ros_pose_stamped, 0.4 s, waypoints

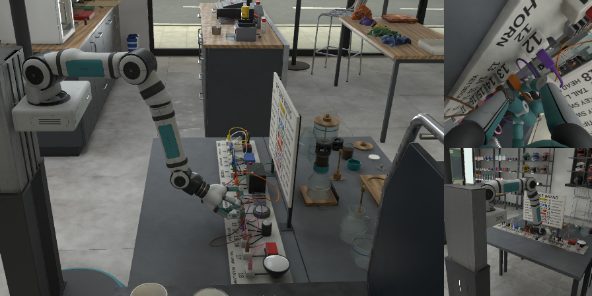R 734 -196 62, 84 -13 -53, 50 -17 85, 39, tips 0 28 99, 11 6 141, 16 21 108, -16 21 108, -10 6 141. Base. Camera 561 -1636 1022, 6 90 -44, 100 -6 2
pose: {position: {x: 0.7339, y: -0.1959, z: 0.0621}, orientation: {x: 0.688, y: 0.537, z: 0.334, w: 0.355}}
gripper: {position: 0.0385}
thumb: {thumb_x: 0.0000, thumb_y: 0.0284, thumb_z: 0.0995}
index: {index_x: 0.0111, index_y: 0.0064, index_z: 0.1409}
middle: {middle_x: 0.0156, middle_y: 0.0214, middle_z: 0.1083}
ring: {ring_x: -0.0162, ring_y: 0.0214, ring_z: 0.1083}
little: {little_x: -0.0102, little_y: 0.0058, little_z: 0.1408}
base: {forward: 0.0000, left: 0.0000, turn_left: 0.000}

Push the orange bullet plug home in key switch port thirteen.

pose: {position: {x: 0.7324, y: -0.1953, z: 0.0553}, orientation: {x: 0.691, y: 0.539, z: 0.327, w: 0.353}}
gripper: {position: 0.0384}
thumb: {thumb_x: 0.0000, thumb_y: 0.0283, thumb_z: 0.0995}
index: {index_x: 0.0151, index_y: 0.0038, index_z: 0.1409}
middle: {middle_x: 0.0157, middle_y: 0.0217, middle_z: 0.1087}
ring: {ring_x: -0.0163, ring_y: 0.0219, ring_z: 0.1089}
little: {little_x: -0.0147, little_y: 0.0032, little_z: 0.1409}
base: {forward: 0.0000, left: -0.0001, turn_left: 0.001}
